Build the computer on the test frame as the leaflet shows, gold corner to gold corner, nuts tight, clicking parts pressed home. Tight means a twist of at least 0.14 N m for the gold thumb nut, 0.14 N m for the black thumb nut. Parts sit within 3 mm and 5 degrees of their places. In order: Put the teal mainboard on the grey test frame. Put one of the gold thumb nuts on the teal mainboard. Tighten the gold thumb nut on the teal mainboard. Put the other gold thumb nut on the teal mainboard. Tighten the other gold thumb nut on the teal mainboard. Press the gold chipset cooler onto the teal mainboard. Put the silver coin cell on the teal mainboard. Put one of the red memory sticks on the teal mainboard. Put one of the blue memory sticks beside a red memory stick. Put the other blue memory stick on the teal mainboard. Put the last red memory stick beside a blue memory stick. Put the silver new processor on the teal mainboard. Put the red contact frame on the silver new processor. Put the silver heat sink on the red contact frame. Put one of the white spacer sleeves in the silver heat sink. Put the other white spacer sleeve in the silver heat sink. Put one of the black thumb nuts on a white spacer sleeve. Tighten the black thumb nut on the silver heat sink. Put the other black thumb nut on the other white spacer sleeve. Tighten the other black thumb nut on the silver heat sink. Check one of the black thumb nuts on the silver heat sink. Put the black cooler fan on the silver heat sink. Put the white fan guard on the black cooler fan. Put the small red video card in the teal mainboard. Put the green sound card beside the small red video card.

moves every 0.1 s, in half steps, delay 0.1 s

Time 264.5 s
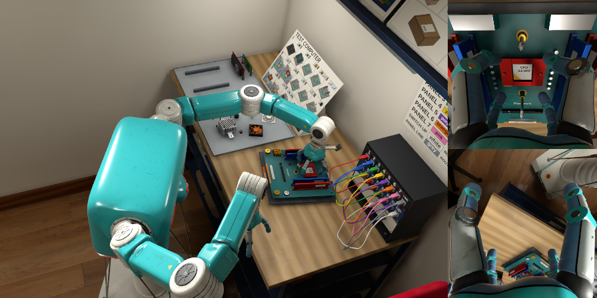C547 R530768419500600500486500599126t500427623i572500623m500572623r428500623e497722355 L602811523500600502577501436077t500544623i544500623m500454623r455500623e540760559

L438462548500506500500t500501500i502500500
L417480564500508500500e450478605
L407496568499508501500
L406502570499508501500
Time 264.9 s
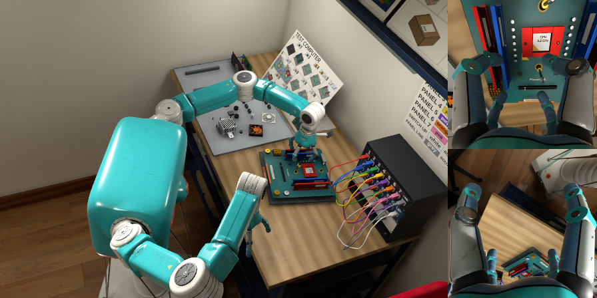C547 R530768419500600500486500599126t500427623i572500623m500572623r428500623e497722355 L590802532501600502574501433073t500543623i543500623m500457623r457500623e533755575

L406500573499508501500
L404502571499508501500
L406502570500508503500
L407502571500508503500
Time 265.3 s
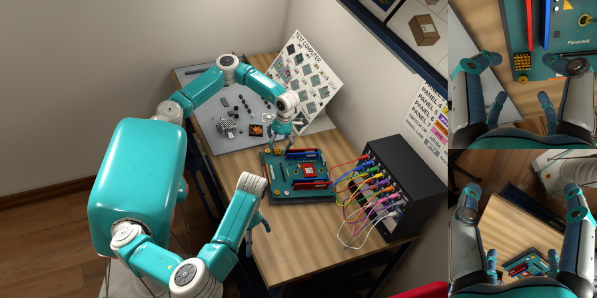C547 R530768419500600500486500599126t500427623i572500623m500572623r428500623e497723355 L569804548501600501570500429073t500543623i544500623m500456623r457500623e516753596

L406502573500508500500
L406500573500508500500
L404500571499508501500
L406502573499508501500
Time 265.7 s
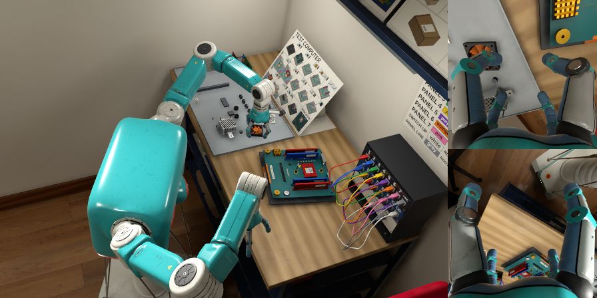C547 R530768419500600500486500599126t500427623i572500623m500572623r428500623e497723355 L548804563501600501566501425073t500543623i544500623m500456623r457500623e492748609

L407504571500508500500
L413512566501508501500
L423522558500508503500
L451532538
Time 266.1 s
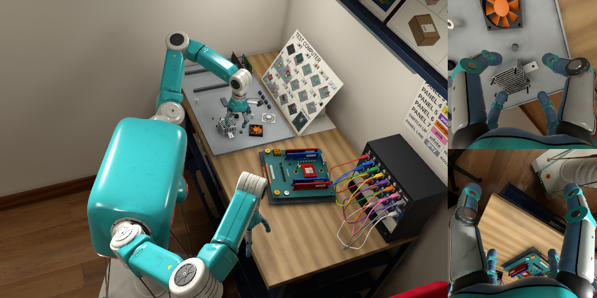C547 R530768419500600500486500599126t500427623i572500623m500572623r428500623e497723355 L528806578500600501561500421073t500543623i544500623m500456623r457500623e465740612

L477538517
L494526506
hold
hold
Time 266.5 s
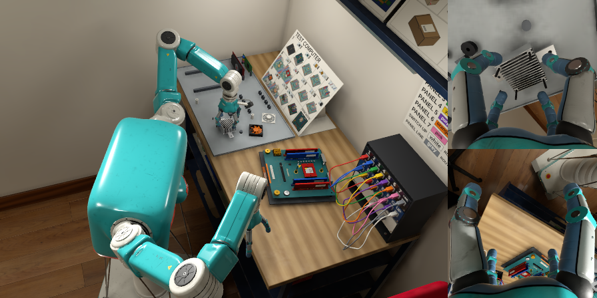C547 R530768419500600500486500599126t500427623i572500623m500572623r428500623e497723355 L521814584499600500559500419073t500543623i544500623m500456623r457500623e458738611

hold
L500512500
L499524501
L497524500
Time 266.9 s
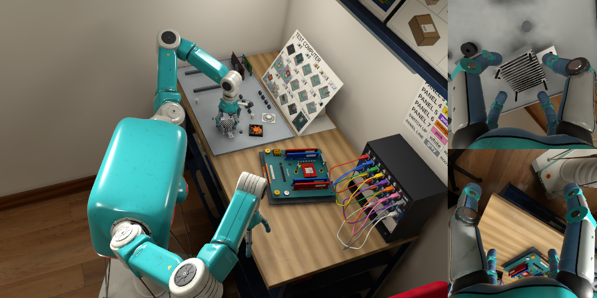C547 R530768419500600500486500599126t500427623i572500623m500572623r428500623e497723355 L521815584500600500559501419073t500543623i544500623m500456623r457500623e458738611

L499518499
hold
hold
hold
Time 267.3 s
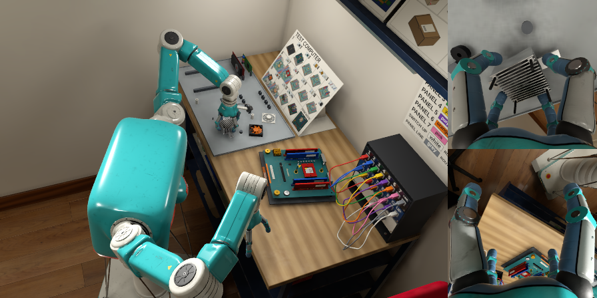C547 R530768419500600500486500599126t500427623i572500623m500572623r428500623e497723355 L521819583499600500559501419073t500543623i544500623m500456623r457500623e460739611

Lt500492500i492500500m500508500r508500500
Lt500488500i488500500m500512500r512500500
Lt500488500i488500500m500512500r512500500
Lt500498500i497500500m500504500r503500500
Lt500490497i485500496m500516496r515500496
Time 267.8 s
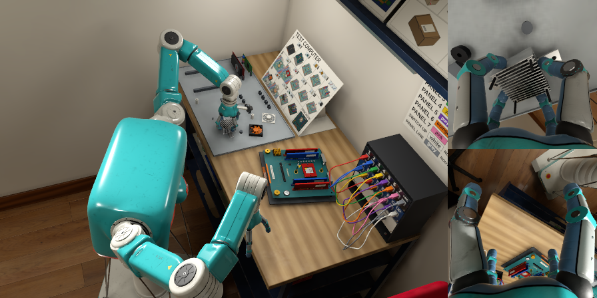C547 R530768419500600500486500599126t500427623i572500623m500572623r428500623e497723355 L521819583499600500559501419059t500535623i536500623m500463624r463500623e460739611

Lt500481493i473500490m500528489r527500490
Lt500477491i468500486m500533486r532500486
Li469500487
Lt500479492m500531487
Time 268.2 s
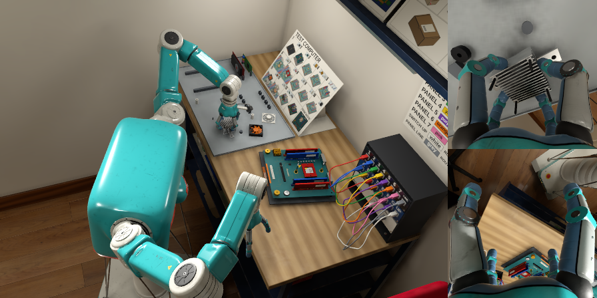C547 R530768419500600500486500599126t500427623i572500623m500572623r428500623e497723355 L521819584499600500559501419056t500534623i535500623m500465623r465500623e460739611

hold
Lr530500487
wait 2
L499482501
L499468501
L499466499
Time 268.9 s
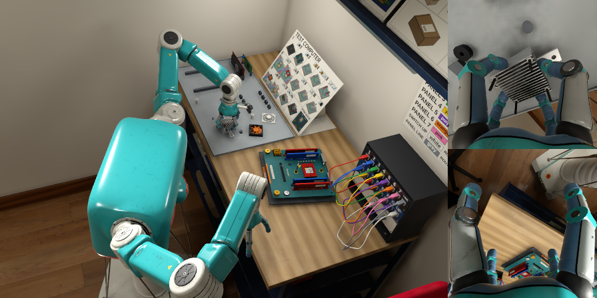C547 R530768419500600500486500599126t500427623i572500623m500572623r428500623e497723355 L521817584500600500559501419056t500534623i535500623m500465623r465500623e459738611

L499470499
L499480499
L500490500
hold
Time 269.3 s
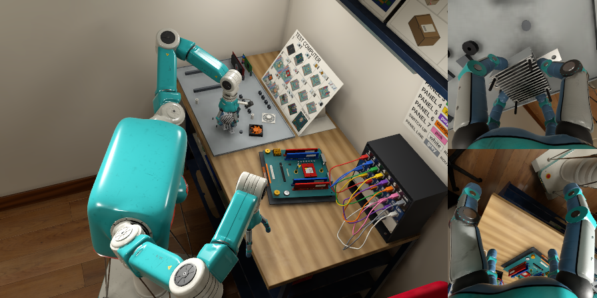C547 R530768419500600500486500599126t500427623i572500623m500572623r428500623e497723355 L521812583500600500559501419056t500534623i535500623m500465623r465500623e457738611

hold
B500500499
B502500489
B505500472
B507499457
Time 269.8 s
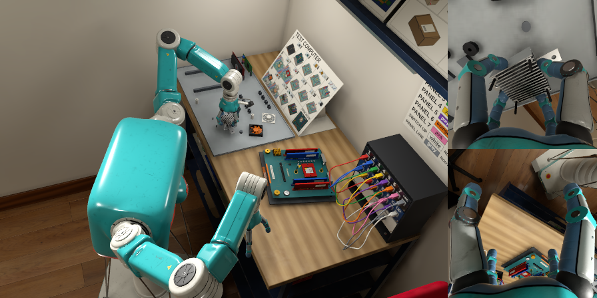C547 R530768419500600500486500599126t500427623i572500623m500572623r428500623e497723354 L522812583500600500559500419056t500534623i535500623m500465623r465500623e459738610

R500498497 B508499453
L501496499 B507497461
L500496500 B504496479
hold
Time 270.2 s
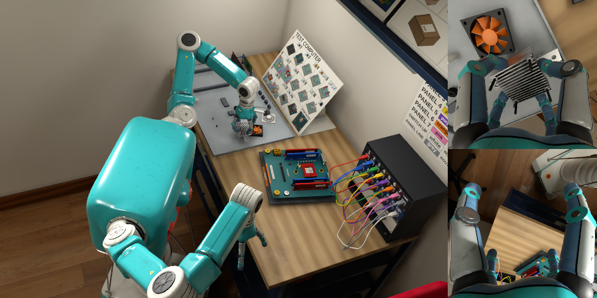C547 R526768408500600500499500600126t500427623i572500623m500572623r428500623e485723349 L539812572499600500548501412056t500534623i535500623m500465623r465500623e480738608

L493496504
hold
hold
hold
